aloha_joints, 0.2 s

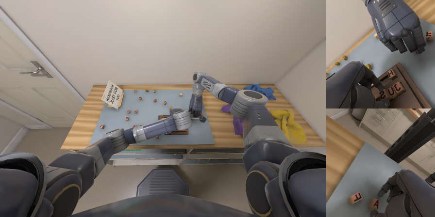R joints 17 72 -95 31 99 -107 -158, 507 -219 44, 0 0 -100, -99 13 0, 17, tips 15 24 124, 15 69 125, 6 43 74, -10 40 66, -22 39 60. L joints -7 39 -66 86 1 -92 71, 436 -94 62, -2 1 -100, -100 0 2, 7, tips 15 -31 124, 16 -61 125, 6 -45 63, -10 -43 56, -22 -42 51. Torso joints 662. Base. Head 0 54. Camera 108 -2 663, 58 0 -82, 0 -100 0
[-0.126, 0.685, -1.154, 1.506, 0.022, -1.604, 1.245, 0.08, 0.015, -0.031, 0.124, 0.016, -0.061, 0.125, 0.006, -0.045, 0.063, -0.010, -0.043, 0.056, -0.022, -0.042, 0.051, 0.295, 1.260, -1.656, 0.535, 1.724, -1.860, -2.751, 0.17, 0.015, 0.024, 0.124, 0.015, 0.069, 0.125, 0.006, 0.043, 0.074, -0.010, 0.040, 0.066, -0.022, 0.039, 0.060, 0.662, 0.000, 0.000, 0.000, -0.001, 0.951]

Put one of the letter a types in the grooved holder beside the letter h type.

[-0.131, 0.678, -1.156, 1.487, 0.015, -1.586, 1.251, 0.00, 0.016, -0.041, 0.121, 0.017, -0.051, 0.122, 0.006, -0.045, 0.063, -0.010, -0.043, 0.056, -0.021, -0.041, 0.051, 0.283, 1.251, -1.656, 0.513, 1.719, -1.852, -2.763, 0.13, 0.015, 0.027, 0.124, 0.015, 0.066, 0.125, 0.006, 0.043, 0.073, -0.010, 0.041, 0.066, -0.021, 0.039, 0.060, 0.662, 0.000, 0.000, 0.000, -0.002, 0.950]
